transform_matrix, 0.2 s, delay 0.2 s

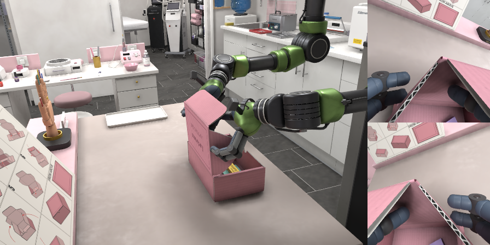R 590 -102 161, 77 24 -59, 3 -94 -34, 46, tips 0 -31 130, 12 30 130, -12 33 131. L 595 79 162, 75 -28 -60, -8 -94 34, 46, tips 0 31 129, 12 -30 131, -12 -33 130. Base. Camera 862 741 527, -27 -88 -39, -95 31 -5
right matrix: 0.641 0.033 0.767 0.590 -0.243 -0.939 0.244 -0.102 0.728 -0.343 -0.594 0.161; gripper: 0.046; thumb: 0.000 -0.031 0.130; index: 0.012 0.030 0.130; middle: -0.012 0.033 0.131
left matrix: 0.655 -0.079 0.751 0.595 0.211 -0.936 -0.283 0.079 0.726 0.344 -0.596 0.162; gripper: 0.046; thumb: 0.000 0.031 0.129; index: 0.012 -0.030 0.131; middle: -0.012 -0.033 0.130
base: 0.000 0.000 0.000

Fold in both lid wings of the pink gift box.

right matrix: 0.699 0.065 0.713 0.591 -0.222 -0.927 0.302 -0.091 0.680 -0.369 -0.633 0.157; gripper: 0.044; thumb: 0.000 -0.033 0.130; middle: -0.012 0.025 0.129
left matrix: 0.708 -0.111 0.697 0.597 0.183 -0.925 -0.334 0.068 0.682 0.364 -0.635 0.158; gripper: 0.043; thumb: 0.000 0.032 0.130; middle: -0.012 -0.024 0.129
